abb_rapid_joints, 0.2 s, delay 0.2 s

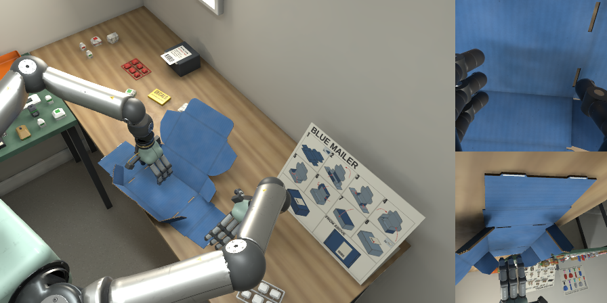R joints 101 40 -129 73 -49 58 -62, 559 -226 73, -28 61 -74, -95 -29 11, 126, tips 0 -102 125, 23 102 129, 0 102 129, -23 102 129. L joints 104 18 -117 91 -66 14 72, 553 81 65, -1 -2 -100, 1 100 -2, 86, tips 0 53 145, 23 -51 147, 0 -51 147, -23 -51 147. Torso joints 689. Base. Camera 113 -603 1200, 47 37 -80, 63 -78 0
T_ROB_R: MoveAbsJ [101.1,40.3,-128.5,73.2,-49.3,57.6,-62.1], vmax, fine, tool0;
T_ROB_R: g_MoveTo 126.1;
T_ROB_R: Set_thumb [0.0,-101.9,125.3];
T_ROB_R: Set_index [23.0,102.2,128.7];
T_ROB_R: Set_middle [0.0,102.1,128.7];
T_ROB_R: Set_ring [-23.0,102.2,128.8];
T_ROB_L: MoveAbsJ [104.2,17.8,-116.6,91.1,-66.2,13.6,72.4], vmax, fine, tool0;
T_ROB_L: g_MoveTo 85.5;
T_ROB_L: Set_thumb [0.0,52.7,144.6];
T_ROB_L: Set_index [23.0,-50.8,147.0];
T_ROB_L: Set_middle [0.0,-50.5,146.8];
T_ROB_L: Set_ring [-23.0,-50.6,146.6];
Set_torso [688.7];
Set_base [0.0,0.0,0.0];

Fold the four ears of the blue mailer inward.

T_ROB_R: MoveAbsJ [96.6,39.4,-126.7,72.5,-46.9,54.9,-60.5], vmax, fine, tool0;
T_ROB_R: Set_thumb [0.0,-102.2,124.8];
T_ROB_R: Set_index [23.0,102.3,128.6];
T_ROB_R: Set_middle [0.0,102.4,128.4];
T_ROB_R: Set_ring [-23.0,102.4,128.5];
T_ROB_L: MoveAbsJ [99.4,16.3,-119.6,87.8,-61.7,10.4,70.8], vmax, fine, tool0;
T_ROB_L: g_MoveTo 85.9;
T_ROB_L: Set_thumb [0.0,52.2,144.6];
T_ROB_L: Set_index [23.0,-51.2,147.0];
T_ROB_L: Set_middle [0.0,-50.3,146.8];
T_ROB_L: Set_ring [-23.0,-50.4,146.5];
Set_base [0.2,0.2,0.0];
